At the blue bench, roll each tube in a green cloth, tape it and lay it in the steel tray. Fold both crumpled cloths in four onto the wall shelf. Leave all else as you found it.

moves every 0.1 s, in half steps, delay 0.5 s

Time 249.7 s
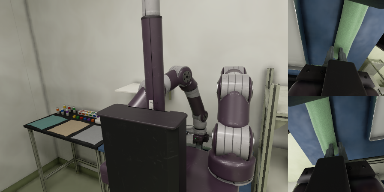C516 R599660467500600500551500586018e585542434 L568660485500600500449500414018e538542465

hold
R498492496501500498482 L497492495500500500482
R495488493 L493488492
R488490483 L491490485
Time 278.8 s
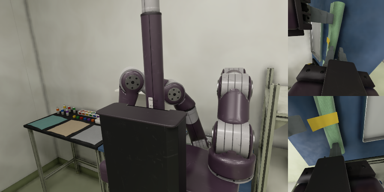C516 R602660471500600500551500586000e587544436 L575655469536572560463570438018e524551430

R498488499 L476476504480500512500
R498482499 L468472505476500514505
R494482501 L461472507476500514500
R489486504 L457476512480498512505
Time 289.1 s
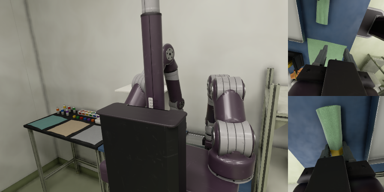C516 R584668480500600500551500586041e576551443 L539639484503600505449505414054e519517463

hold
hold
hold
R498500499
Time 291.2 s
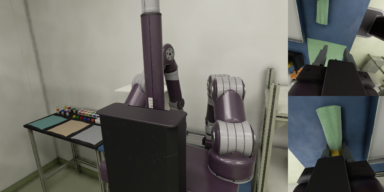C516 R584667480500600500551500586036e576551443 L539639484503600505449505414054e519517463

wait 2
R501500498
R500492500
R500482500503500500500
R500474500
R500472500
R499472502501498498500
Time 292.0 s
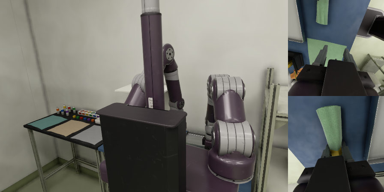C516 R583667480500600500551501586035e576551443 L539639484503600505449505414054e519517463

R499474502
R500484500
hold
hold
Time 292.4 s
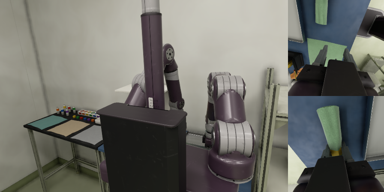C516 R584664480500600501551499586035e575548442 L539639484502600505449505414054e519517463

hold
hold
hold
hold
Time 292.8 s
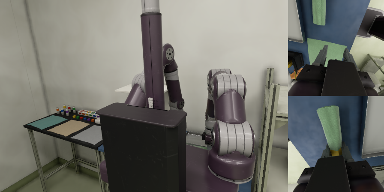C516 R584660481500600501550499586035e575545441 L539639484503600505449505414054e519517463

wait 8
R502484514504500498500
R505472532505500497500
R506464553508500496500
R506466569509500495500
R506478585511500493500
R504492591513500493500
R503498592513500493500
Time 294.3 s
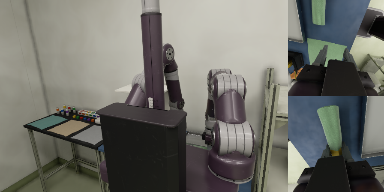C516 R584659482501600502550498586035e575544441 L539639484502600505449505414054e519517463

R503502589513500493500
R504516578513500493500
R507530562511500496500
R507540539508500496500
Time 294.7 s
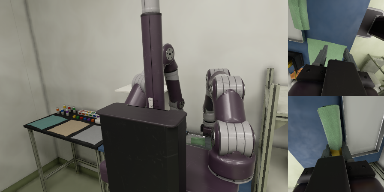C516 R586653499505599509550490586035e573548445 L539639484503600505449506414054e519517463

R505540522
R502526510
hold
hold
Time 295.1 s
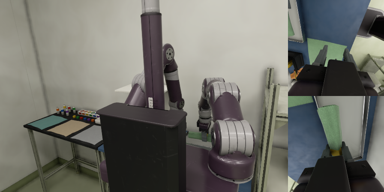C516 R586655516509598516550481585035e572557450 L539639484503600505449506414054e519517463

hold
hold
hold
R503498497
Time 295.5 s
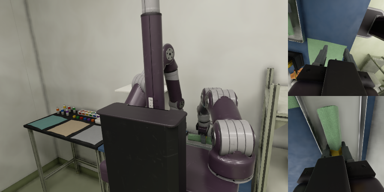C516 R587663522511598519549478584035e572568453 L539639484503600505449505414054e519517463

hold
hold
hold
hold
R498500499
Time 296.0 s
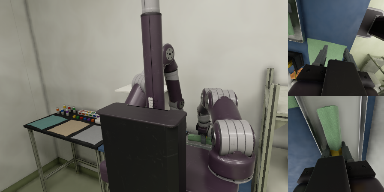C516 R588663522511597520549478584035e573568453 L539639484503600505449505414054e519517463

R498504499
R500508497
R500510497
R500510497
R501508498
R500508500
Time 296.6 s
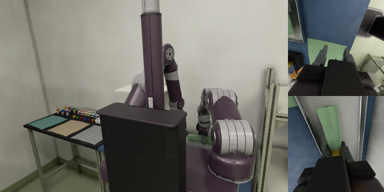C516 R588663522511597519549478584035e573568453 L539639484503600505449505414054e519517463

R498508499
R500498497
hold
hold
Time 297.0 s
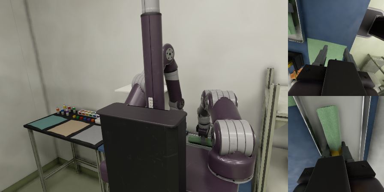C516 R588665522511597519549478584035e573570453 L539639484503600505449505414054e519517463

hold
hold
hold
R500498497500500500510
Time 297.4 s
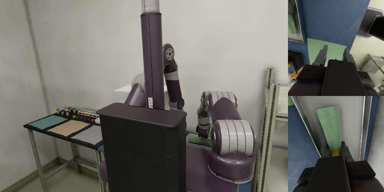C516 R588666522511597520549477584035e573571453 L539639484503600505449506414054e519517463

R500498497500500500505
R500496497
R498494499501500498504
R498494499501502498507
R498496496
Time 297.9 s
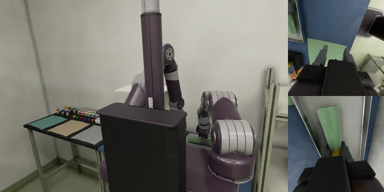C516 R588666522511597520549478584038e573571453 L539639484503600505449505414054e519517463

R499496494500500500500
R500496497
hold
hold
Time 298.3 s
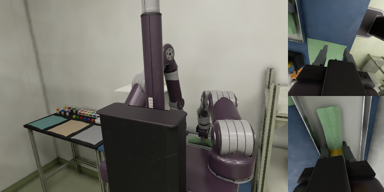C516 R588666522512597520549477584047e573570453 L539639484503600505449505414054e519517463

R498490496
R498480493
R496468492
R496460492
R495456491499500502500
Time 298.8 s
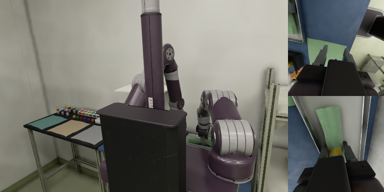C516 R588665522512597520550477584047e572570453 L539639484503600505449505414054e519517463

R493458487496500502500
R491460485496500502500
R490460484496500502500
R488460480496500502500
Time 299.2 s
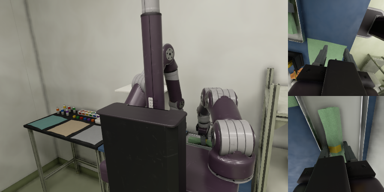C516 R587661521512597520550477584047e572564452 L539639484503600505449505414054e519517463

R488462480496500502500
R489470481496500502500
R491478485496500502500
R496488492
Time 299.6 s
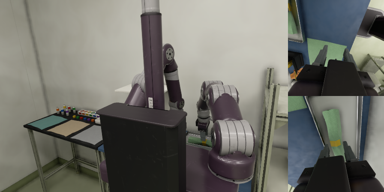C516 R586653519511598519550479584047e572558451 L539639484503600505449505414054e519517463

hold
hold
hold
R498498486 L497500500500492500500
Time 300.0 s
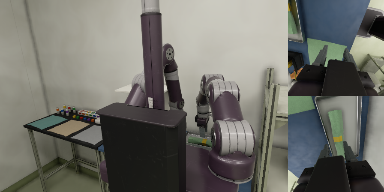C516 R584645515509598516550482585047e570550448 L539639484503600505449505414054e519517463

R497498475499500502500 L495500503500482500500
R496498461497500503500 L491502505500472500500
R496498451496500502497 L489502507498466499500
R496498448496500502500 L489504507498462499500
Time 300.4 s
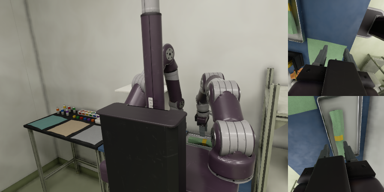C516 R583644515509598515550482585047e571549448 L539639484503600505449505414054e519517463

R495498445496500502500 L488504508500462500500
R495500445496500502500 L488504508499462502500
R497500446496500502497 L488504508497462500497
R497498446495500503500 L490504510498462499497
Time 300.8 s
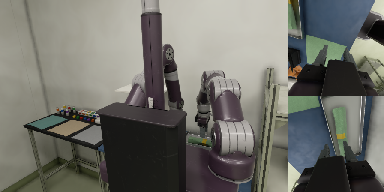C516 R583645510508599514550484585047e571546446 L538640485502600505460505409054e519517464

R496498448495500503500 L490504510500462500500
R496500448496500502500 L488502508500462500500
R495498445496500502496 L488502508500462500500
R495498445496500502500 L488504508498462499500
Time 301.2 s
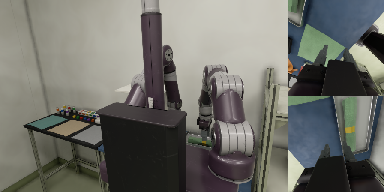C516 R582644499507599512550486585044e571540441 L535641488501600504487504401054e518518466

R494498447495500503500 L489504507498462499500
R496500448495500503500 L490504510500462500500
R497500446494500501497 L490504510500462500500
R497498446496500502500 L488504508498462499500
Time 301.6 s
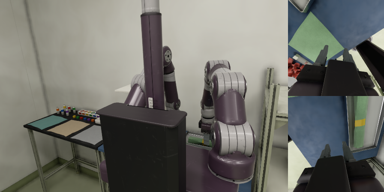C516 R581645488505599509551489586041e571535437 L533642490500600503516503401051e517519469

R494498447496500502500 L488504508497462500500
R496500448496500502500 L488504508499462502500
R496500448495500503497 L490502510500462500497
R495498445495500503500 L491502508500462500500
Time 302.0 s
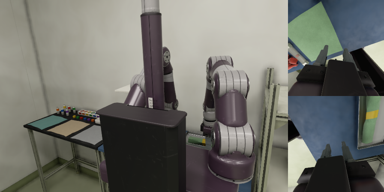C516 R580644477503600506551493586037e571531432 L531643492500600502543502410051e516520471

R496498448496500502500 L489502507498464499500
R497500456 L491502505498470499500
R497500469497500500500 L493502505500478500500
R498498483
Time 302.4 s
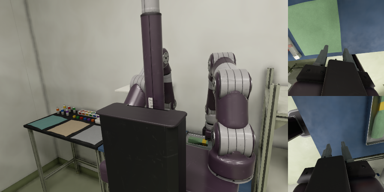C516 R580644466502600504551496586034e571527427 L528645494499600501567501426051e515522473

R499498494
hold
hold
B500501500
